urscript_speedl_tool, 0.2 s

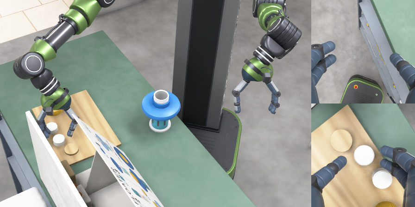R -273 1191 1029, 0 95 -31, -100 1 0, 52, tips 0 -35 145, 12 35 147, -12 34 147. L 324 1074 1036, 3 88 -47, -100 0 -6, 86, tips 0 52 145, 12 -51 147, -12 -51 147. Base. Camera 2145, 2 72 70, 100 -3 0

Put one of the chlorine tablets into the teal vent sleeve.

speedl(in_tool([-0.007, -0.002, 0.061, -0.01, -0.03, -0.01]), a=5) # right
rq_move(166) # right
set_thumb([0.000, 0.006, 0.000]) # right
set_index([0.000, -0.012, 0.000]) # right
set_middle([0.000, -0.012, 0.000]) # right
speedl(in_tool([0.000, 0.000, 0.000, 0.00, 0.00, 0.00]), a=5) # left
rq_move(81) # left
set_thumb([0.000, 0.000, 0.000]) # left
set_index([0.000, 0.000, 0.000]) # left
set_middle([0.000, 0.000, 0.000]) # left
set_base([0.000, 0.000, 0.00])
